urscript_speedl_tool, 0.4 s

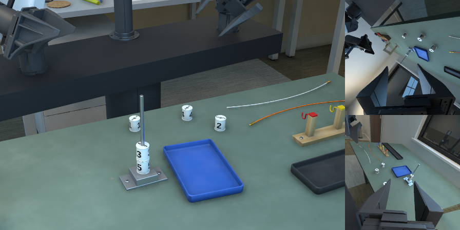R -217 315 893, 87 35 -35, -29 -22 -93, 60. L 95 358 1075, -55 43 -72, 73 67 -16, 75. Camera 555, 1 50 87, 100 -1 0

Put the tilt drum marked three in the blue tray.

speedl(in_tool([-0.028, -0.013, 0.041, 0.19, -0.15, -0.44]), a=5) # right
rq_move(95) # right
speedl(in_tool([0.000, 0.000, 0.000, 0.00, 0.00, 0.00]), a=5) # left
rq_move(0) # left
